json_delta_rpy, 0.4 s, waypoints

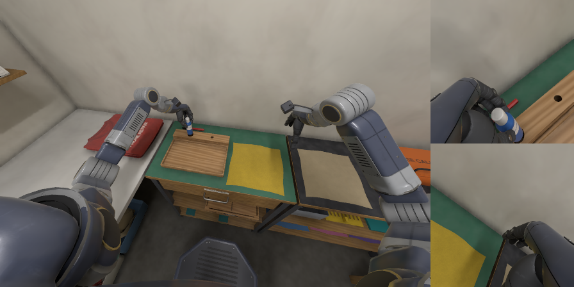R 527 -194 220, 0 0 -100, 100 0 0, 96, tips 15 -12 123, 21 106 124, 4 106 125, -13 107 122, -28 104 102. L 616 247 123, -7 -26 -96, -97 25 0, 22, tips 16 -28 124, 21 -65 125, 4 -64 126, -12 -59 122, -28 -60 109. Base. Camera 110 14 608, 63 12 -77, 18 -98 0

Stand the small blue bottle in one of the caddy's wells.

{"right": {"position": {"x": -0.1, "y": 0.1, "z": 0.1}, "rotation": {"roll": 0.0, "pitch": -0.1, "yaw": 0.0}}, "left": {"position": {"x": 0.3, "y": -0.6, "z": -2.8}, "grip": 0.07, "thumb": {"thumb_x": 1.8, "thumb_y": -24.9, "thumb_z": -8.5}, "index": {"index_x": -1.0, "index_y": 15.9, "index_z": -5.2}, "middle": {"middle_x": 0.8, "middle_y": 10.4, "middle_z": -3.8}, "ring": {"ring_x": 0.0, "ring_y": -0.4, "ring_z": 0.0}, "little": {"little_x": 0.1, "little_y": 0.0, "little_z": 0.0}}, "base": {"forward": 0.1, "left": 0.0, "turn_left": 0.0}}
